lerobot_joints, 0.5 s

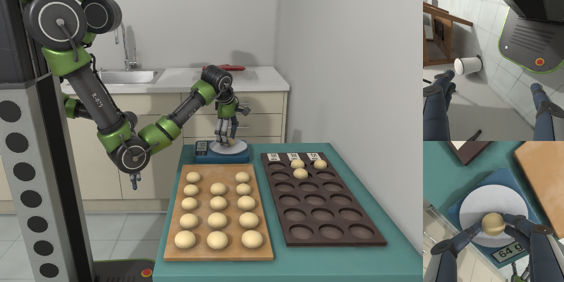R joints -29 15 111 16 -88 159, 500 47 909, 0 0 -100, -57 -82 0, 35, tips 0 -28 146, 12 25 147, -12 25 147. L joints -4 -52 126 0 -74 -71, 147 130 713, 16 -63 -76, -19 74 -65, 126, tips 0 75 145, 12 -74 147, -12 -74 147. Torso joints 577. Base. Camera 383 -1051 1351, 5 93 -38, 100 -6 -2
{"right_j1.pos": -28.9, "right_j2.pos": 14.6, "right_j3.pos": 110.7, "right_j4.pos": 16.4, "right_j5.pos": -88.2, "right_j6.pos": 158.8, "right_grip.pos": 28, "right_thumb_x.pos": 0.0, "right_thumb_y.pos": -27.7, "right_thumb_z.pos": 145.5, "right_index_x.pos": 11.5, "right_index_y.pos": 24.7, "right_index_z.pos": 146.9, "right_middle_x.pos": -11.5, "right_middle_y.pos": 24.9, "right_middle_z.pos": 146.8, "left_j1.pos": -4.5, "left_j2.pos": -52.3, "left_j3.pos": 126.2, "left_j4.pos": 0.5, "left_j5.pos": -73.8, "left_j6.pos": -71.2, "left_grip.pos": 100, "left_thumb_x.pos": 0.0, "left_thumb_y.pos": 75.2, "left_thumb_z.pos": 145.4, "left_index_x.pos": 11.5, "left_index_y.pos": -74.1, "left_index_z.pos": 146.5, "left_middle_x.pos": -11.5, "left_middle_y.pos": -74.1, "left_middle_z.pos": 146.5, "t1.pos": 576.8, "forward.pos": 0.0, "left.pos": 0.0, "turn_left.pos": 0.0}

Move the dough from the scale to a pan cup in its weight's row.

{"right_j1.pos": -26.9, "right_j2.pos": 16.0, "right_j3.pos": 111.4, "right_j4.pos": 17.6, "right_j5.pos": -90.6, "right_j6.pos": 157.9, "right_grip.pos": 14, "right_thumb_x.pos": 0.0, "right_thumb_y.pos": -17.8, "right_thumb_z.pos": 143.3, "right_index_x.pos": 11.5, "right_index_y.pos": 17.9, "right_index_z.pos": 144.6, "right_middle_x.pos": -11.5, "right_middle_y.pos": 18.2, "right_middle_z.pos": 144.5, "left_j1.pos": -4.5, "left_j2.pos": -52.3, "left_j3.pos": 126.2, "left_j4.pos": 0.5, "left_j5.pos": -73.8, "left_j6.pos": -71.1, "left_grip.pos": 100, "left_thumb_x.pos": 0.0, "left_thumb_y.pos": 75.2, "left_thumb_z.pos": 145.4, "left_index_x.pos": 11.5, "left_index_y.pos": -74.1, "left_index_z.pos": 146.5, "left_middle_x.pos": -11.5, "left_middle_y.pos": -74.1, "left_middle_z.pos": 146.5, "t1.pos": 576.8, "forward.pos": 0.1, "left.pos": 0.1, "turn_left.pos": 0.0}
